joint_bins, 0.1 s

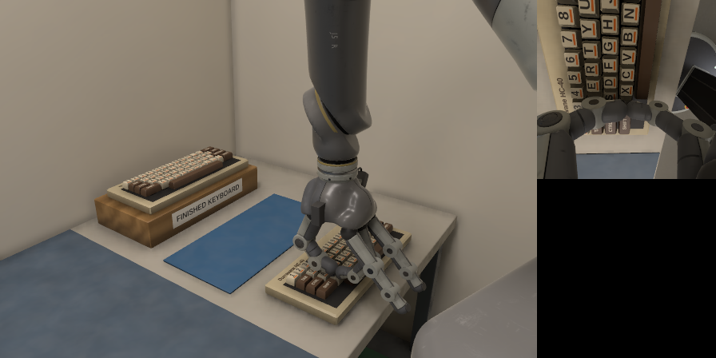R joints -29 37 -39 129 33 37 109, 450 -45 39, -5 -2 -100, -94 -33 6, 0, tips 0 -12 155, 30 122 159, 0 9 158, -30 121 160. Torso joints 813. Camera -16 405 497, 76 -51 -41, -56 -83 0

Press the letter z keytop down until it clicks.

129 128 129 128 129 127 127 0 128 128 128 128 128 128 128 128 128 128 128 128 128
